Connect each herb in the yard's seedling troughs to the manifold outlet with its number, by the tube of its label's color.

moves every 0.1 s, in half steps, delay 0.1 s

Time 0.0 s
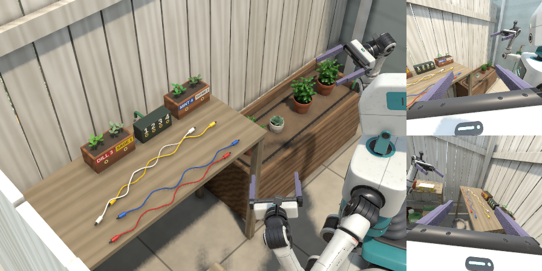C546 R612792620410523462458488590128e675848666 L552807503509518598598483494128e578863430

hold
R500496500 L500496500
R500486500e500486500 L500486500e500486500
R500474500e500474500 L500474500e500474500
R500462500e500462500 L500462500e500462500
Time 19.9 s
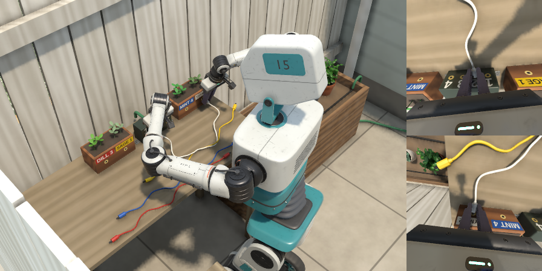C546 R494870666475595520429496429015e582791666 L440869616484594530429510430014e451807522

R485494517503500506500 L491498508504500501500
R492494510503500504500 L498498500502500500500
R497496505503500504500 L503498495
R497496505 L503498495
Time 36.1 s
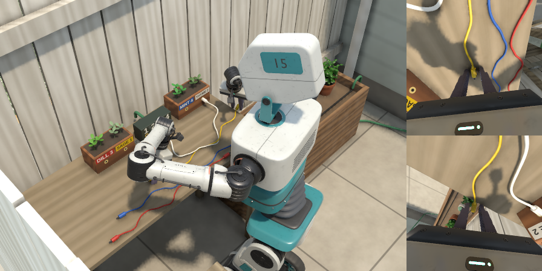C546 R530877665511594531407499536028e592793666 L438877556474595481561500421032e444789500

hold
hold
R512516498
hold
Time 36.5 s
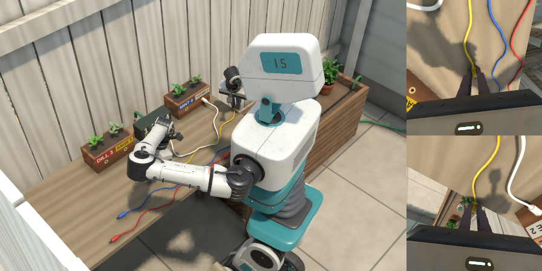C546 R529877665510595531407498536014e591793666 L438877556475595480561500421015e444789500

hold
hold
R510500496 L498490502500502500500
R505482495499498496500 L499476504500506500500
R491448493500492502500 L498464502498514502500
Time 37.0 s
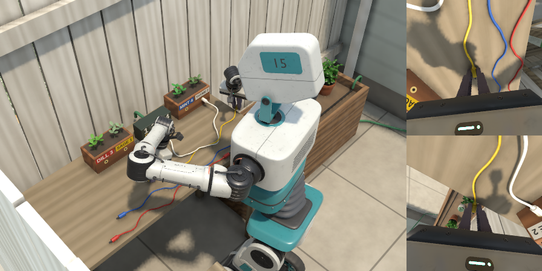C546 R530877665512595530407500536014e592793666 L438876557474595481560500420014e444789499

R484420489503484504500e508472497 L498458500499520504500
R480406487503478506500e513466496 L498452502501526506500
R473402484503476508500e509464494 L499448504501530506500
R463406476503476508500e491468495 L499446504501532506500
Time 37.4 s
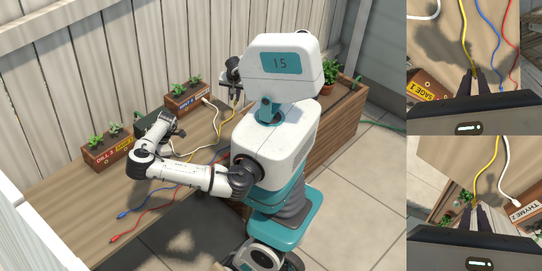C546 R526859662504594533403495523010e594788665 L438866557468594486545502411015e444784497

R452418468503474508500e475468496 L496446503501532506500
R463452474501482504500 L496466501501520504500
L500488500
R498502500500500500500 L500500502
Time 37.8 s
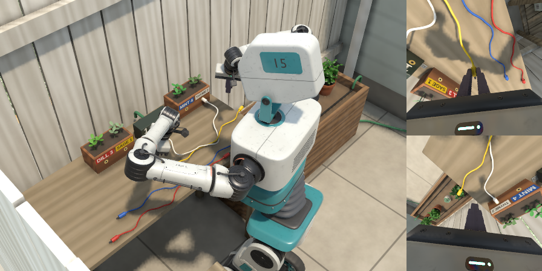C546 R519845657495594534401491509000e591782665 L437857558463593493528504404015e445778491

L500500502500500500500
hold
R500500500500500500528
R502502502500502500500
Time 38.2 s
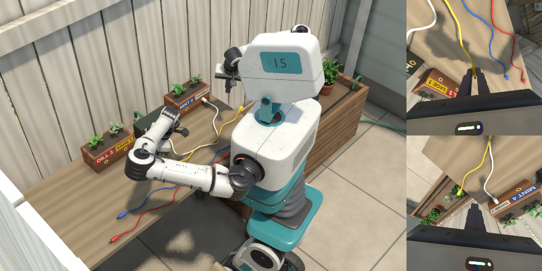C546 R518845657495594534401491509000e591781665 L437857558463593493528504404015e445778491

R509506503500508498500
R515514504502516498500
R521518504501522496500
R525524506501526494500
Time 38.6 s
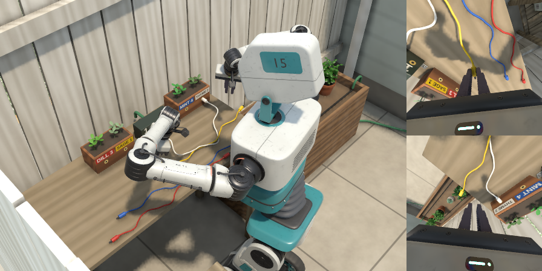C546 R520847658498594535401492515014e590782665 L437857558463593493528504404015e445778491

R530526509503530493500
R532530509503534493500
R530530507501534494500
R525532506501532494500
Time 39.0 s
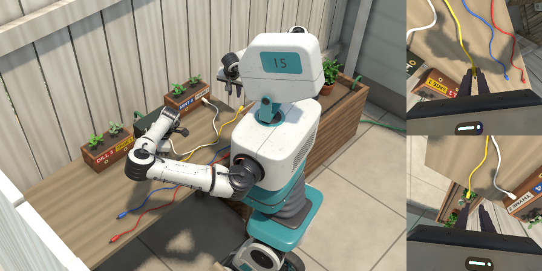C546 R527853659512593535408497539028e589784665 L437857558463593493528504404015e445778491

R523534506503532493500
R519532505503528495500
R513526502502522498500
R506522501500516498500
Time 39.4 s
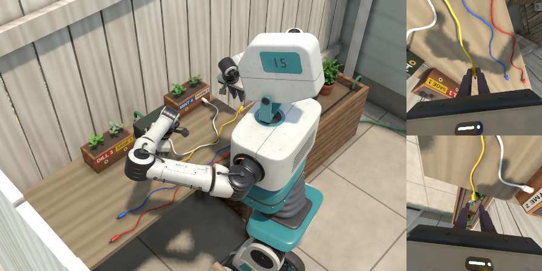C546 R532860660523592533419499559028e586786665 L437857558463593493528504404015e445778491

R502522502500508498500
R502518502
R502512500
hold
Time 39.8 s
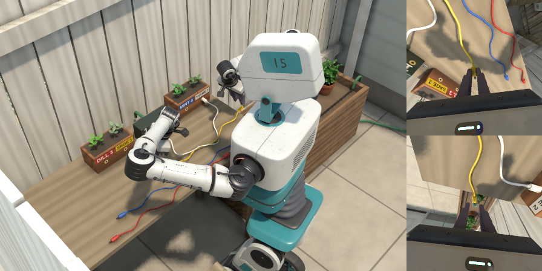C546 R533864661526591531423500563028e584788666 L437857558463593493528504404015e445778491

hold
R498502500500500500497
R503514506498500502497
R508528509495500505500e520506501
R510540510491498508500e533508500
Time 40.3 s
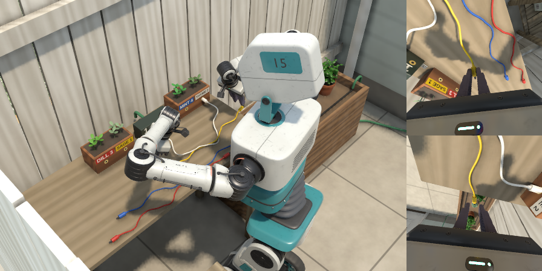C546 R532865661526591531422500563028e585789666 L437857558463593493528504404015e445778491

R508546511491498508500
R505544505493498505500
R500538500
R498528498
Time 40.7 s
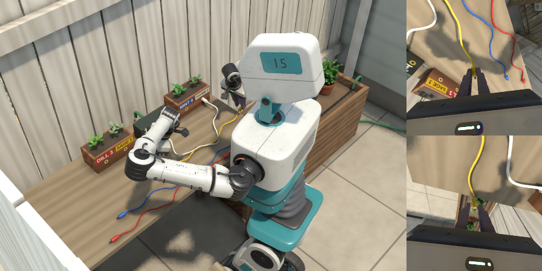C546 R535875663521594525422500562025e590791666 L437857558463593493528504404015e445778491

R497518496
R500510498
R500504500
hold
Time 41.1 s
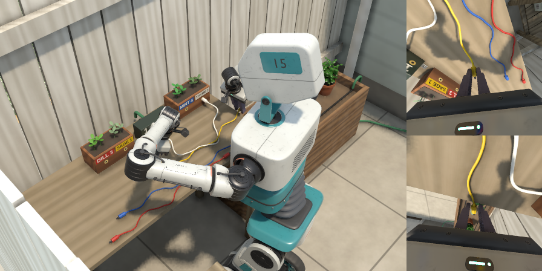C546 R534880662520595525422500562025e589793666 L437857558463593493528504404015e445778491

R500498500500500500475
hold
R500500500
hold
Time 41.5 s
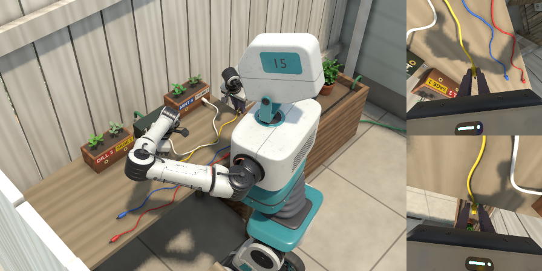C546 R534880663520595525422500562025e589793666 L437857558463593493528504404015e445778491

hold
hold
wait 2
R496484499 L498490500500502500500
R493464497502498502500 L498482502500504500500
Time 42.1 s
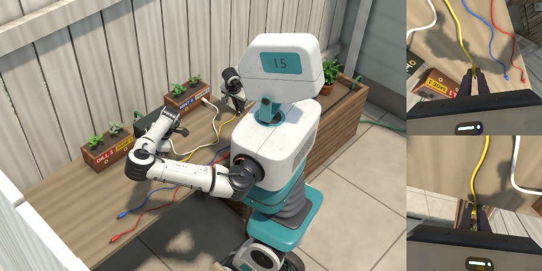C546 R534879662520595525422500562014e589793666 L437857558463593493528504404015e445778491

R488438492503488504500 L498476502500508502500
R484418491503480504500 L496472503500514502500
R482404489505474503500 L495466505500520502500
R479400485505470505500 L493462509502524502500
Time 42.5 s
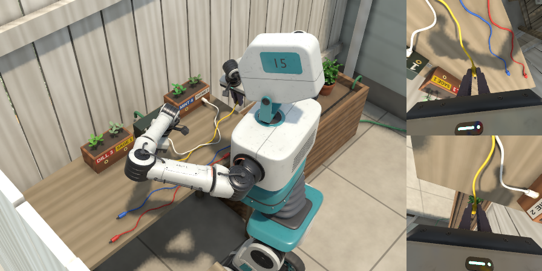C546 R531865661515595529416497553014e591789666 L437851559462592496520505402015e445776490

R468402477505468507500e499460494 L492460514503524504500
R454412469505468507500 L487462518503524504500
R436432456505468507500 L482470525502526502500
R422454447503468508500 L476480528502526500500
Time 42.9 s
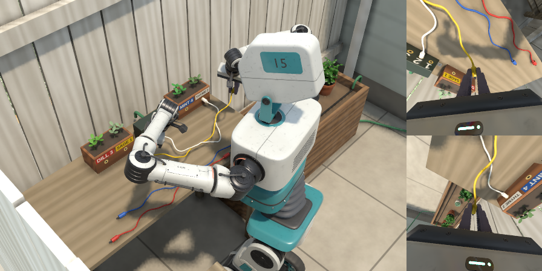C546 R523844655502594535406490531014e590781665 L434843562460591505502507400014e446773486

R413478440503468508500 L475490531504526501500
R410496436504468510500 L476498535504526501500
R408504435504468510500e424484485 L476506535504526499500
R408508435502466510500e428486480 L476512535504526497500
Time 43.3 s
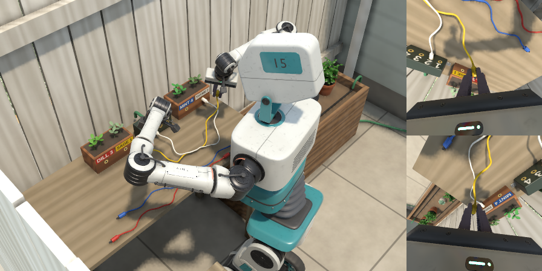C546 R504840642488592537402484507014e575776662 L429841569462591515482509402014e446774484

R408508435502466510500 L475516533504526497500
R408508435502466510500 L477520530502526498500
R408506435502466510500 L478524528502526498500
R408506437500466510500 L480530526502526498500
